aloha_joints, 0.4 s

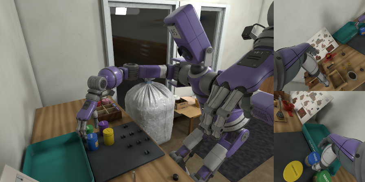R joints 129 20 -92 63 93 -55 2, 685 -15 109, -1 0 -100, 75 67 -1, 65, tips 15 7 125, 24 87 126, 6 87 125, -10 40 66. L joints 126 72 -30 93 80 -116 13, 436 442 359, 0 0 -100, -100 0 0, 96, tips 15 12 123, 21 -106 124, 4 -106 125, -13 -107 122. Torso joints 307. Base. Camera 700 628 528, -34 -87 -36, -93 37 -3
[2.195, 1.263, -0.532, 1.616, 1.396, -2.016, 0.220, 1.00, 0.015, 0.012, 0.123, 0.021, -0.106, 0.124, 0.004, -0.106, 0.125, -0.013, -0.107, 0.122, 2.245, 0.348, -1.606, 1.104, 1.624, -0.959, 0.031, 0.68, 0.015, 0.007, 0.125, 0.024, 0.087, 0.126, 0.006, 0.087, 0.125, -0.010, 0.040, 0.066, 0.307, 0.000, 0.000, 0.000]

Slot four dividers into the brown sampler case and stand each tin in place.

[2.195, 1.263, -0.532, 1.616, 1.397, -2.016, 0.220, 1.00, 0.015, 0.012, 0.123, 0.021, -0.106, 0.124, 0.004, -0.106, 0.125, -0.013, -0.107, 0.122, 2.239, 0.350, -1.608, 1.110, 1.616, -0.949, 0.035, 0.68, 0.015, 0.006, 0.125, 0.024, 0.087, 0.126, 0.006, 0.087, 0.125, -0.010, 0.041, 0.065, 0.307, 0.000, 0.000, 0.000]
